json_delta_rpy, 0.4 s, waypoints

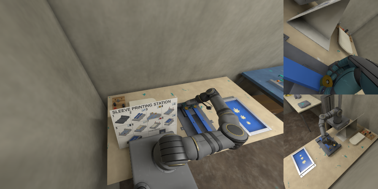R 340 -318 56, 0 0 -100, 36 93 0, 27, tips 15 23 104, 18 61 106, 4 62 105. Base. Camera 13 140 737, 62 -14 -77, -22 -98 0

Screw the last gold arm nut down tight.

{"arm": {"position": {"x": 1.2, "y": 1.3, "z": 0.3}, "rotation": {"roll": 0.0, "pitch": 0.2, "yaw": -0.1}, "grip": 0.29, "thumb": {"thumb_x": -2.0, "thumb_y": -2.5, "thumb_z": 1.0}, "index": {"index_x": 0.0, "index_y": -7.0, "index_z": -0.1}, "middle": {"middle_x": 0.0, "middle_y": -4.0, "middle_z": 0.0}}, "base": {"forward": 0.3, "left": 0.3, "turn_left": 0.0}}
